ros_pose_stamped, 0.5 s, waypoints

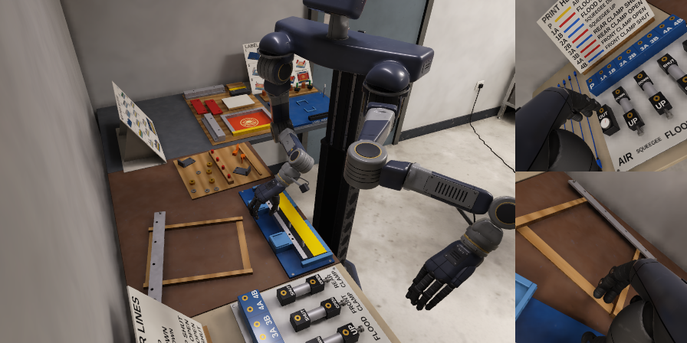R 329 -33 74, 13 -6 -99, 88 -45 15, 43, tips 15 20 124, 23 76 125, 6 79 125, -10 40 66, -21 39 59. L 402 560 273, 0 0 -100, -92 38 0, 96, tips 15 12 123, 21 -106 124, 4 -106 125, -13 -107 122, -28 -104 102. Base. Camera 1061 641 1014, -58 -55 -60, -69 73 -1
right_pose: {position: {x: 0.3291, y: -0.0330, z: 0.0744}, orientation: {x: 0.849, y: 0.522, z: 0.041, w: 0.061}}
right_gripper: {position: 0.0427}
right_thumb: {thumb_x: 0.0154, thumb_y: 0.0198, thumb_z: 0.1240}
right_index: {index_x: 0.0234, index_y: 0.0762, index_z: 0.1250}
right_middle: {middle_x: 0.0064, middle_y: 0.0788, middle_z: 0.1250}
right_ring: {ring_x: -0.0102, ring_y: 0.0402, ring_z: 0.0656}
right_little: {little_x: -0.0213, little_y: 0.0390, little_z: 0.0590}
left_pose: {position: {x: 0.4016, y: 0.5597, z: 0.2731}, orientation: {x: 0.555, y: -0.832, z: 0.000, w: 0.002}}
left_gripper: {position: 0.0960}
left_thumb: {thumb_x: 0.0151, thumb_y: 0.0120, thumb_z: 0.1231}
left_index: {index_x: 0.0211, index_y: -0.1057, index_z: 0.1242}
left_middle: {middle_x: 0.0040, middle_y: -0.1062, middle_z: 0.1253}
left_ring: {ring_x: -0.0125, ring_y: -0.1069, ring_z: 0.1215}
left_little: {little_x: -0.0281, little_y: -0.1044, little_z: 0.1022}
base: {forward: 0.0000, left: 0.0000, turn_left: 0.000}

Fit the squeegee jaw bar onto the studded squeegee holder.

right_pose: {position: {x: 0.5066, y: -0.1238, z: 0.0791}, orientation: {x: 0.874, y: 0.484, z: 0.019, w: 0.031}}
right_gripper: {position: 0.0500}
right_thumb: {thumb_x: 0.0151, thumb_y: 0.0147, thumb_z: 0.1244}
right_index: {index_x: 0.0237, index_y: 0.0789, index_z: 0.1252}
right_middle: {middle_x: 0.0064, middle_y: 0.0798, middle_z: 0.1255}
right_ring: {ring_x: -0.0098, ring_y: 0.0403, ring_z: 0.0659}
right_little: {little_x: -0.0211, little_y: 0.0386, little_z: 0.0599}
left_pose: {position: {x: 0.4013, y: 0.5599, z: 0.2731}, orientation: {x: 0.555, y: -0.832, z: 0.000, w: 0.002}}
base: {forward: -0.0002, left: 0.0001, turn_left: 0.000}
